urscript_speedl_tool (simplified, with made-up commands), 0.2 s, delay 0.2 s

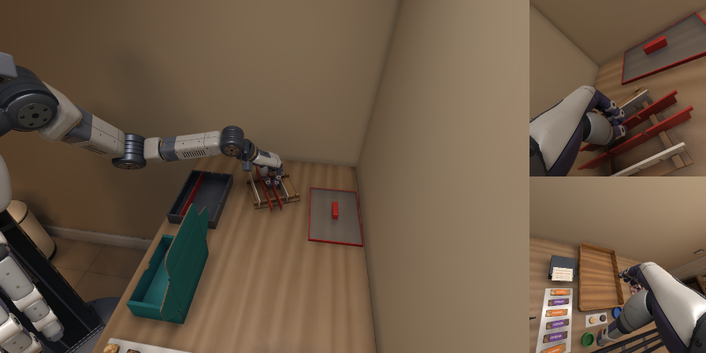R -231 265 139, 0 100 0, 75 0 -66, 96, tips 15 -12 123, 21 106 124, 4 106 125, -13 107 122, -28 104 102. L 29 676 750, 11 99 3, -96 11 -27, 0, tips 15 -38 125, 24 -53 126, 7 -53 126, -10 -40 66, -21 -39 59. Base. Camera 721, 0 65 76, 100 0 0

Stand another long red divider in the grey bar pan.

right: speedl(in_tool([0.000, 0.000, 0.000, 0.00, 0.00, 0.00]), a=5)
right: rq_move(0)
right: set_thumb([0.000, 0.000, 0.000])
right: set_index([0.000, 0.000, 0.000])
right: set_middle([0.000, 0.000, 0.000])
right: set_ring([0.000, 0.000, 0.000])
right: set_little([0.000, 0.000, 0.000])
left: speedl(in_tool([0.000, -0.009, -0.090, 0.00, 0.00, 0.00]), a=5)
left: rq_move(255)
left: set_thumb([0.002, -0.015, -0.008])
left: set_index([-0.001, 0.007, -0.002])
left: set_middle([0.001, 0.008, -0.005])
left: set_ring([0.000, 0.001, -0.008])
left: set_little([0.005, 0.000, -0.007])
set_base([0.000, 0.000, 0.00])
